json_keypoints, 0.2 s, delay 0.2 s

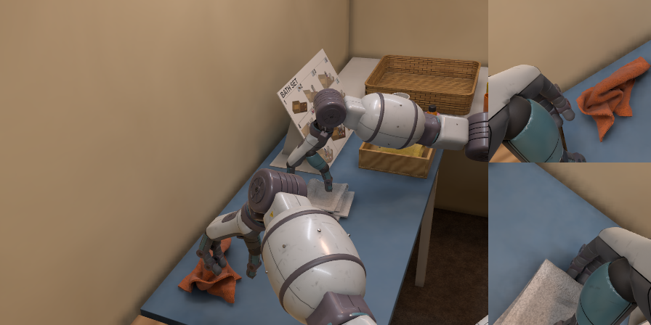R 732 -276 848, -32 1 -95, 95 0 -32, 67, tips 21 14 153, 30 101 154, 6 101 154. L 759 193 940, 0 0 -100, -100 0 0, 52, tips 21 -22 153, 30 -94 155, 6 -94 155. Camera 343 943 1693, 38 -77 -50, -91 -40 -8
{"right": {"points": [770.3, -277.3, 961.4, 691.3, -276.3, 861.3, 773.4, -276.1, 833.9], "thumb": [21.2, 14.5, 153.4], "index": [29.9, 101.5, 154.5], "middle": [5.5, 101.4, 154.5]}, "left": {"points": [759.5, 192.6, 1060.1, 723.2, 193.1, 940.2, 794.8, 193.2, 939.9], "thumb": [20.8, -22.1, 153.3], "index": [29.7, -94.0, 155.0], "middle": [5.8, -94.1, 154.5]}}

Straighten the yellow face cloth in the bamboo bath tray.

{"right": {"points": [760.9, -277.9, 962.0, 681.6, -276.9, 862.0, 764.0, -276.7, 834.5], "thumb": [21.4, 14.1, 153.5], "index": [29.9, 101.3, 154.4], "middle": [5.6, 101.5, 154.2]}, "left": {"points": [759.5, 192.7, 1060.2, 723.1, 193.2, 940.3, 794.9, 193.3, 940.0], "thumb": [21.0, -21.8, 153.3], "index": [29.7, -94.1, 154.9], "middle": [5.9, -94.0, 154.5]}}
